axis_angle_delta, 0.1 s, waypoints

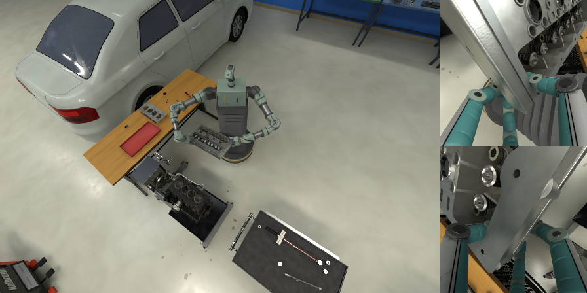R 412 -415 934, -41 27 -87, 71 -50 -49, 31, tips 0 -22 142, 15 14 148, -16 23 147. L 435 -22 934, -24 -67 -70, -43 -58 70, 26, tips 0 23 144, -3 -18 144, -13 -18 142. Base. Camera 1372 70 2515, -49 -10 -87, -6 99 -9

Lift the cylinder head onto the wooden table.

right position: 0.3 -0.1 2.1; rotation: -0.17 0.83 0.53 0.7; gripper: 1.5; thumb: 0.0 1.6 -0.9; index: -3.9 -2.9 -3.8; middle: 3.2 -3.2 -3.1
left position: 0.3 0.3 2.4; rotation: -0.85 0.17 0.50 1.2; gripper: 1.1; thumb: 0.0 -2.4 -1.4; index: -2.5 3.5 -3.5; middle: 2.5 2.5 -2.2
base: -7.6 1.6 0.1
